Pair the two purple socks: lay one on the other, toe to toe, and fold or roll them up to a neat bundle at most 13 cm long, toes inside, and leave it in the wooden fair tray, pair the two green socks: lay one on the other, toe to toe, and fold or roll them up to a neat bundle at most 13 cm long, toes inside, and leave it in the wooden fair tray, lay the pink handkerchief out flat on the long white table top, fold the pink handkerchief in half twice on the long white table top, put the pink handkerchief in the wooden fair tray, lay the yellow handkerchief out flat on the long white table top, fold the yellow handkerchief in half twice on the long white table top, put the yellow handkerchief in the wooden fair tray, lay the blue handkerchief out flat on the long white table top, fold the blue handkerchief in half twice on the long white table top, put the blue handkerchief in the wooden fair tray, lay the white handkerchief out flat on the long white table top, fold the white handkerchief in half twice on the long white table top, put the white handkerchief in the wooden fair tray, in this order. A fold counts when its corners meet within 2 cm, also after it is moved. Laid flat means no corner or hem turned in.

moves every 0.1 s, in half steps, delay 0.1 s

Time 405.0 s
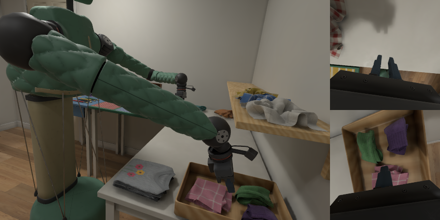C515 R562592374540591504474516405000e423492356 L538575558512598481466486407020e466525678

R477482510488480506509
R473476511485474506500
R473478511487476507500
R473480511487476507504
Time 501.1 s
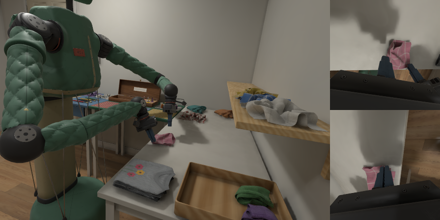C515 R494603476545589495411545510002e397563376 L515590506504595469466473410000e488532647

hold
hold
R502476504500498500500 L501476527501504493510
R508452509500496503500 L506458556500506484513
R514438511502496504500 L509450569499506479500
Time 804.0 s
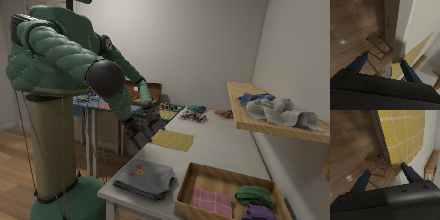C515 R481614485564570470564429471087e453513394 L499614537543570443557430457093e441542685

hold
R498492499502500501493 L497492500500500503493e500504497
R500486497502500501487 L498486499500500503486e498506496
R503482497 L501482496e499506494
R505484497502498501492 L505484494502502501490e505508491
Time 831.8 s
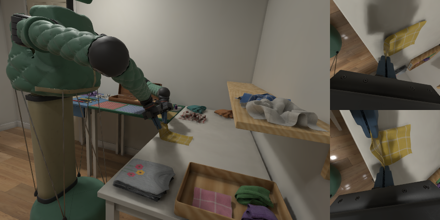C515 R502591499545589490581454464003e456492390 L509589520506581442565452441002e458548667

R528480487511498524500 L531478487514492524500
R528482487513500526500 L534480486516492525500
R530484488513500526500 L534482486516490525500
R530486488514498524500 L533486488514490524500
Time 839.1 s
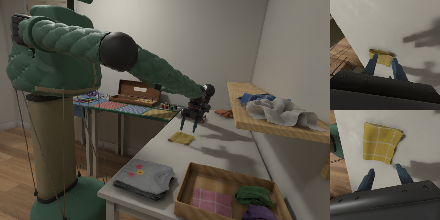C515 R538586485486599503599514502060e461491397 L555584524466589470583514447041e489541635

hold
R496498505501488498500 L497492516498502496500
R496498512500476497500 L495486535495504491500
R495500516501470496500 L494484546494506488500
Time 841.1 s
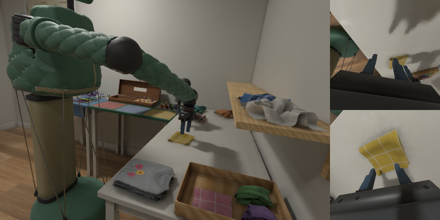C515 R537594495498600498560503580054e464494403 L534580555494589455570472434044e460528680

R496518505503470497500e508516519 L454502522490510487500
R497520503503472497500e504512514 L466500516490510487500
R497518503503474497500 L477500510490508487500
R499518502503482500500 L487500503
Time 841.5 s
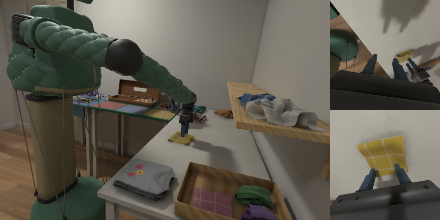C515 R537598496499600499542501591054e464495404 L525581560500586449562460432044e451521689

R498518499 L494498501497502497500
R497516497500498500500
R496516499498498499500
R497510500
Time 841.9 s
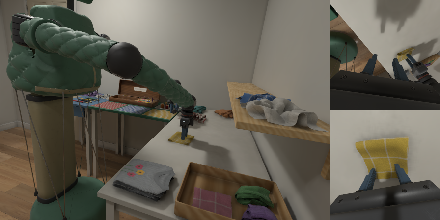C515 R537603496499600500534500594054e464498405 L524582560501584446559456432044e449519691

hold
hold
R497496497
hold
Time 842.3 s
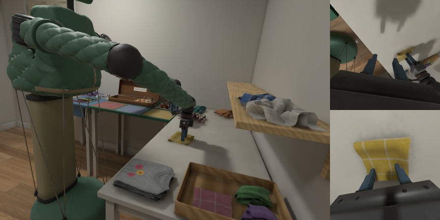C515 R537604497499600499534501594054e464498406 L524582560501584446559456432044e449519691

hold
R498498499
R498500499
R497502500
R497502500
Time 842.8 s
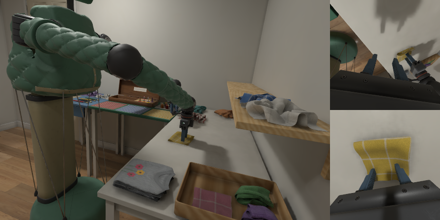C515 R537605496499600500534501594054e464499406 L524582560501584446559456432044e449519691

R498502499
R497502497
R497502497
R498502499500500500497
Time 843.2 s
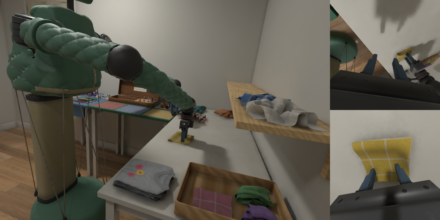C515 R537606496499600500534501594054e464499406 L524582560501584446559456432044e449519691

hold
hold
hold
R496500499 L498496499
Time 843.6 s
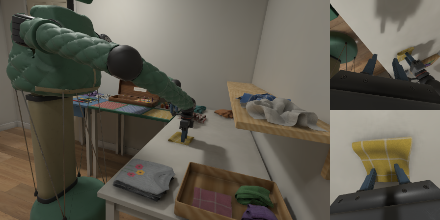C515 R537606496499600499534501594051e464499406 L524582560501584446559456432044e449519691

hold
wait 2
R496500499501506498500
R491502498501516498500
R488502496502524501500
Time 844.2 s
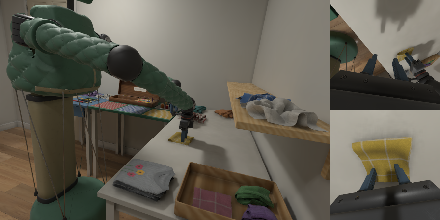C515 R537606496500600500536500593051e464499406 L524582560501584446559456432044e449519691

R485502496502526501500
R485502496501526498500
R483502496501526498500
R483502496501528498500
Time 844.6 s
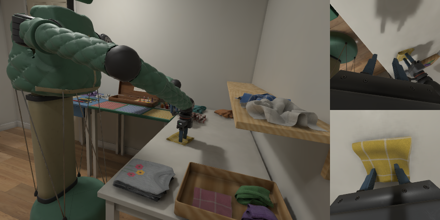C515 R535606496500600500555500584051e463500404 L524582560501584446559456432044e449519691

R484502497500528500500
R483502499502528501500
R483502499503528500500
R481502498501528498500
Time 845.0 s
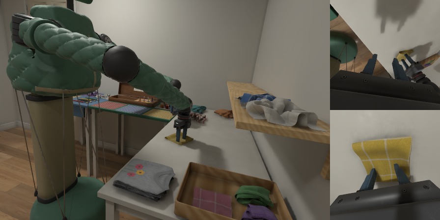C515 R532606495500600500570500571051e461501402 L524582560501584446559456432044e449519691

R480502499500528500500
R480502499500528500500
R480502499501528498500
R479500501501528498500
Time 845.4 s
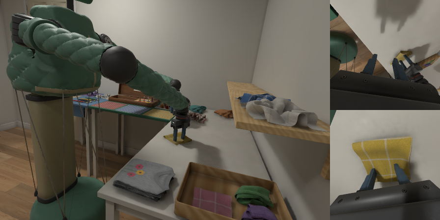C515 R529606495501600500583500556051e460501400 L524582560501584446559456432044e449519691

R479502501503528500500
R479502501502528501500
R477500500500528500500
R476500501501528498500
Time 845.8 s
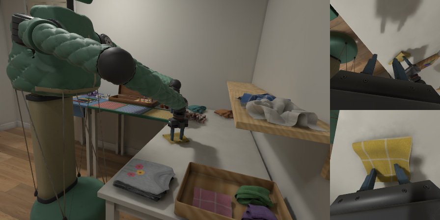C515 R526606495500600500591500541051e459502398 L524582560501584446559456432044e449519691

R476502501501528498500
R476502501500530500500
R478502502500528500500
R476502504500528500500
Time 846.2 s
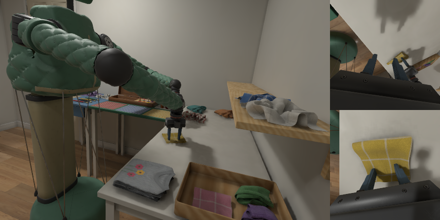C515 R522606495500600500598500521051e458503396 L524582560501584446559456432044e449519691

R475502503501528498500
R475502503501528498500
R476502501500526500500
R475502503500524500500
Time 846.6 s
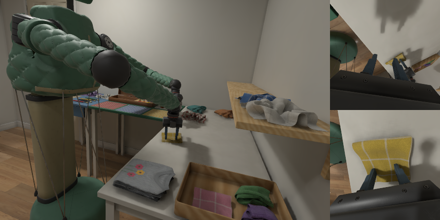C515 R517606496500600500600500500051e456505394 L524582560501584446559456432044e449519691

R475502503500524500500
R475502503501526498500
R475502506501524498500
R473502504500524500500
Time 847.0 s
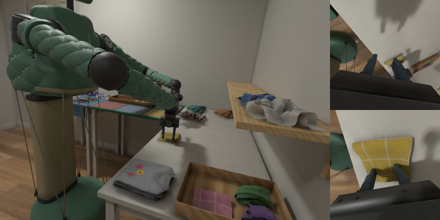C515 R513606497500600500599500484050e455506393 L524582560501584446559456432044e449519691

R473502504498524499500
R473502504498520499500
R472502506501512498500
R472502506501506498500
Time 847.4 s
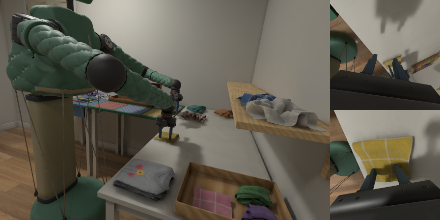C515 R508606498500600500595500470050e454508392 L524582560501584446559456432044e449519691

R471500505500504500500
R471502505500504500500
R472502506498504499500
R476502504
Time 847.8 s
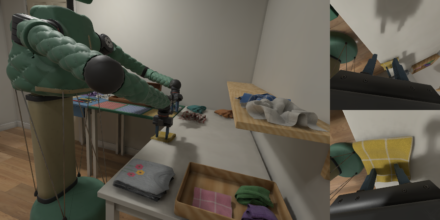C515 R503606499500600500594500467051e452509391 L524582560501584446559456432044e449519691

R485502503
hold
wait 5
R493502502
R490500502
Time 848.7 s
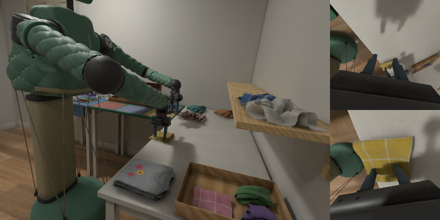C515 R501606499500600500594499467051e452509390 L524582560501584446559456432044e449520691

R490500502
R492502501
hold
hold
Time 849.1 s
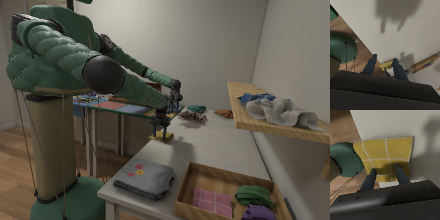C515 R500606500500600499594499467051e452510390 L524582560501584446559456432044e449519691

hold
R497494500
R497488500
R497482500
R497480500500500497500 L496496499498500499503
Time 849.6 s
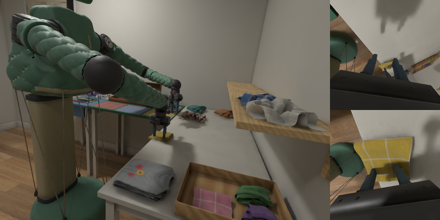C515 R500605500500600499594499467051e452509390 L524582560501584446559456432044e449520691

R496476499499502489500 L491498495497500495500
R493474499498502478500 L483500489493500492500
R484472500497502472500 L473504483489500491500
R476472501495502471500 L463506475488500490500
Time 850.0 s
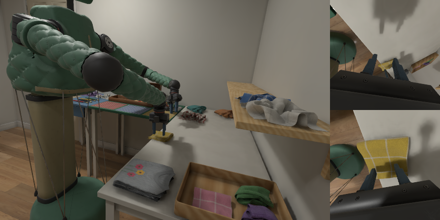C515 R500601500508600499594492466051e452507389 L523582559503583444558453433044e448519692

R469474503495502471500 L454510471489498488500
R466478504494502472497 L451512465490498490500
R468482502494502472500 L450514463489500491500
R470486502495502471496 L449514459489500491500
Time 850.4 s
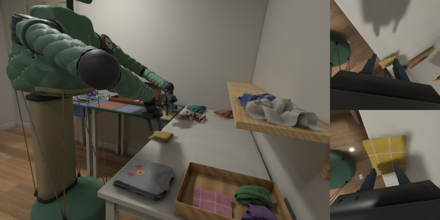C515 R493595501532595494588468465048e450506386 L513585552510577437554442439047e444520694

R474494500497500472500e499512504 L451514455490500490500
R474498500495498471500e501514506 L450514447492500491503
R477504500495496471500e501518508 L449514439492502494500
R476510501495494471497 L449518433492502494500
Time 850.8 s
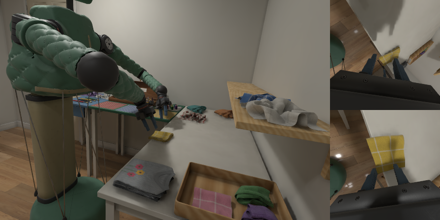C515 R488595501551586492580450467047e449509387 L503589542515572432550435443047e441529691

R482512501495496471500e504520514 L450520431491502492500
R483514502494496472500e531482535 L451524430491502492500
R486518504496496479500e572414571 L457530435494502495500
R493520502498496486500e589376597 L462536441495504496500
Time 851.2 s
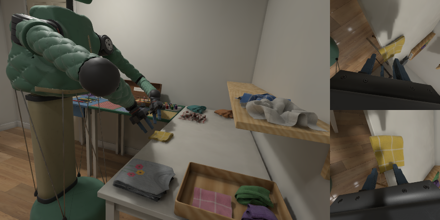C515 R484598501567574491569434471044e456504394 L493594528517567427546429446050e438545684

R497514497e562406579 L475526464
hold
L497496497
hold
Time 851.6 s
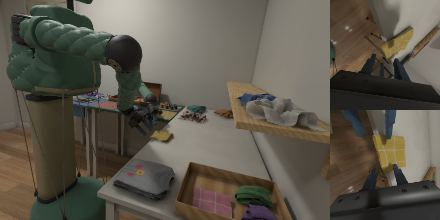C515 R484601502571570492566430473044e464492404 L489598523516565426544428446050e437551681

hold
hold
R500498503 L499500502
L499500502
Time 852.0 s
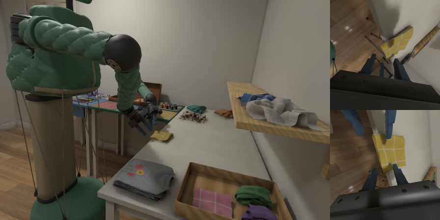C515 R484601501570571492567431472044e464492403 L489598522516565426544428446050e437550681

R497498500
hold
hold
hold
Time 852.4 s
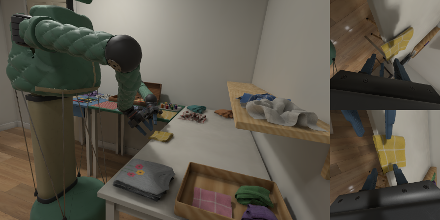C515 R484601502570571492567431472044e464492403 L489598522516565426544428446050e437550681

R498510499500500500503e509494518 L497512495500500500503
R498522496498500499506e519484533 L496528492500500500506
R499522494e520482536 L498532490
R501518496e516482528 L500524487
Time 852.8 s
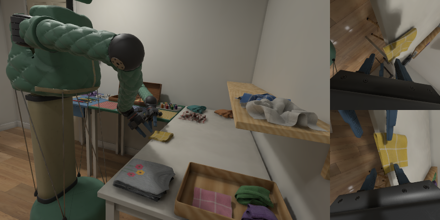C515 R484604501571570491566430473050e467490409 L489603521516565426544428446056e436553679

R508514493e509488515 L507516485
R519510492e503494505 L515510479
R530508488e500494497 L524508476
R535504485e498492496 L533506475
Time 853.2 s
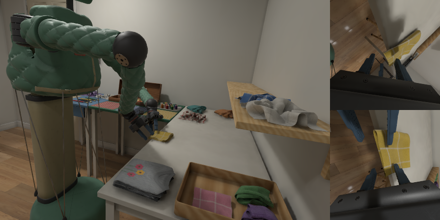C515 R488607500571570491566430473050e468488410 L493607517516565426544428446056e438557674

R531502487e498494496 L529502480
R522500492500500500493e498498496 L521500486500500497490
R511494496e500494497 L509492495
R500486500501500498486e500494500 L500488500500500500480
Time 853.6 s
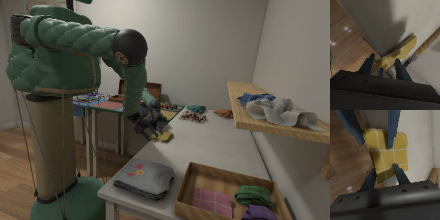C515 R494608498571570491566430473043e467487409 L498607514517565426544428446055e441559671

R493482502e502490501 L495484503
R493478499500500500493 L497476503500500500490
R493482499 L495480506501500498493
R493484502500500500493 L497480503500500497493
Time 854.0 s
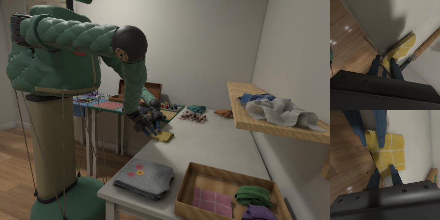C515 R493604498571570491566430473029e467483409 L497604515516566426544428446027e441558672

R493488502 L496486505500500497495
R490490502500500500489 L493490505498500499482
R487496503 L489496507
R486502504500500500489 L489502507500500500478
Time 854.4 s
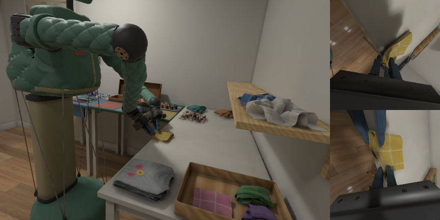C515 R491603499571570491566430473011e468483409 L496603517516565426544428447012e440556674

R487506503 L489506507
R490506502 L492508507
R494504501
R496504499 L496504502
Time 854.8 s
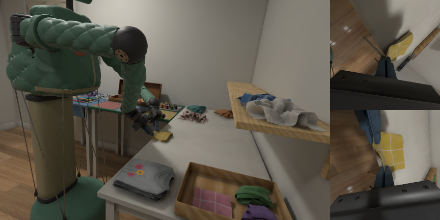C515 R490604500571570491566430473003e468485409 L495604518517564425543427447004e439556675

hold
hold
hold
R497496497 L498498499
R501490496502502504500 L501490498505498504500
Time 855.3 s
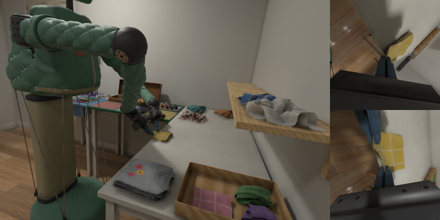C515 R490604500571570491565430473003e468485409 L495603518517564425543427447004e439556675

R505482494 L505484497
R511474493500500503500e500470497 L509476495
R518464491 L518466491504500501500
R524458489500500503500 L524458489506500502500
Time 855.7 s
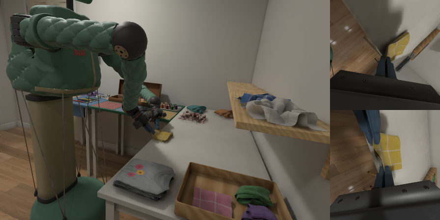C515 R493599498570571492567431472003e467479408 L498599517516566427545429446003e442555673

R534452484 L534452484505500504500
R540444479e489442481 L542444480503500503500
R546442478e490438484 L545442480503500503500
R546440478502500501500e485444480 L546440478505498504500
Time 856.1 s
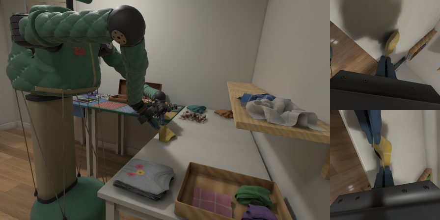C515 R500590495569572492568432472003e465471404 L505590513515568428546431444003e448555670

R540444473e470476448 L541442474
R539444465500498503500e462486436 L538442466504496501500
R536442452502496504500e456474434 L534442455504494501500
R534440445503494503500e446482423 L531442445504494501500
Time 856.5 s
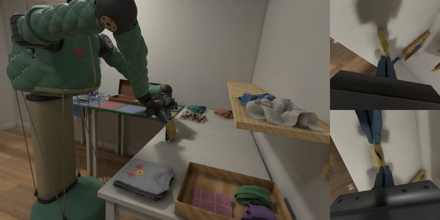C515 R510577488567574494570434472003e457461392 L515577506515571431549434443003e460556659

R530444437e443486424 L528446440504494501500
R528450433502496501500e441498427 L526450436504494501500
R528460433502496504500e443506434 L526460436504494501500
R528470433502496504500 L524470435504494501500
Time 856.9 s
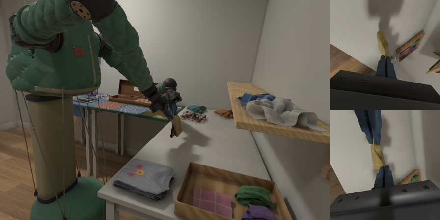C515 R517567475566575497572436473003e444459376 L521567493517573433552436443003e471558644

R526480433502496501500 L524480435503494500500
R524488435e457512455 L522488438
R522492435500498500500e452530448 L520490437500496500500
R520492431500496500500e457520460 L517492434
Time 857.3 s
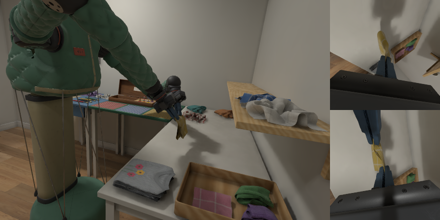C515 R523565461565576499573437475003e434460365 L526565479518573435554437444003e477561629

R519490428e463500470 L517492431500496500500
R518492430e458512466 L515492430e529504423
R515492430500498500500e456528462 L516492433501496498500e526500423
R516494426500496500500 L515492430e523500421
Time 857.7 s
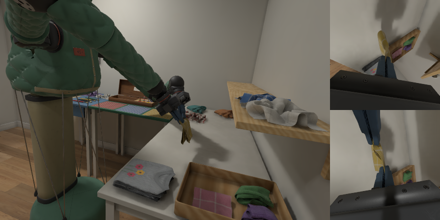C515 R527563446565576501574437476003e424462357 L531563464520573435555437446003e483562614

R516494426 L514496429500496500500e520504421
R517494429498498499500 L515494430
R517494429498498499500e466520478 L514494432500496500500
R517492429498496499500e466526478 L514494432
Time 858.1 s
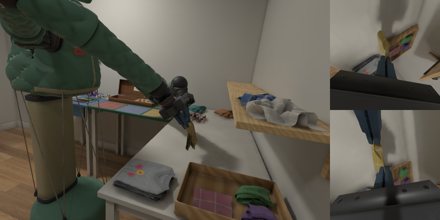C515 R530563432565576502574437478003e417461352 L533563451521574435556437446003e486562603

R514496432 L516496433500496500500
R517492431500498500500 L517492434
R517496434 L516498436500496500500
R520494434500498500500 L517496437
